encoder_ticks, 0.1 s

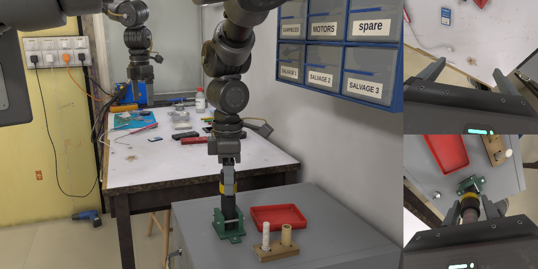R joints 98 18 -130 100 -52 2 -156, 507 -184 121, 0 0 -100, -56 -83 0, 49. L joints 108 41 -119 97 -71 11 144, 541 344 238, 0 0 -100, 0 -100 0, 110. Torso joints 748. Base. Camera 72 -749 460, 52 80 -29, 83 -55 -3
3168,2258,573,3186,1451,2069,270,49,3271,2513,691,3148,1240,2175,3689,110,748,0,0,2048

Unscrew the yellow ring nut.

3148,2272,612,3181,1415,2058,500,49,3271,2513,691,3148,1240,2174,3689,110,748,0,0,2048
